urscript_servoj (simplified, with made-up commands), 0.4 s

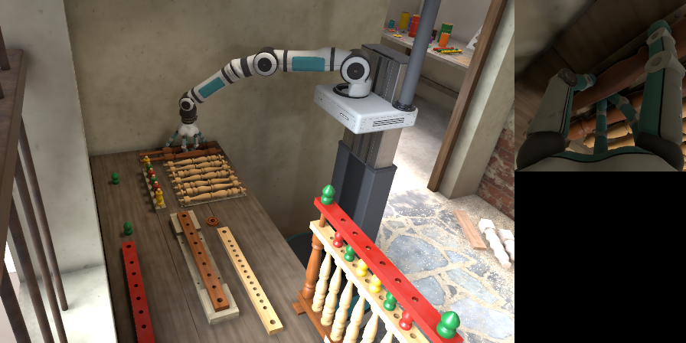R joints 34 88 41 -7 48 -120, 638 -410 26, 0 -10 -99, 0 99 -10, 25, tips 0 -24 146, 96 -32 142, 9 17 145, -9 16 145, -96 -31 142. Torso joints 866. Base. Camera 1078 1321 1004, -37 -77 -52, -92 39 7
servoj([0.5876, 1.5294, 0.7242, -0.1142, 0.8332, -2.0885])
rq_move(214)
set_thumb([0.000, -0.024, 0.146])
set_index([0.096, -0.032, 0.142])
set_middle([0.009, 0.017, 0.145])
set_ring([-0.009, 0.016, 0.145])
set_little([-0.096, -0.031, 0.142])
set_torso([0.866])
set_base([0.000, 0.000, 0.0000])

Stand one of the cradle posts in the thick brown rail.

servoj([0.5704, 1.3831, 0.9024, -0.1126, 0.7956, -2.0775])
rq_move(238)
set_thumb([0.000, 0.010, 0.122])
set_index([0.091, -0.029, 0.145])
set_middle([0.003, -0.009, 0.129])
set_ring([-0.001, -0.008, 0.129])
set_little([-0.093, -0.030, 0.144])
set_base([0.000, 0.000, -0.0001])
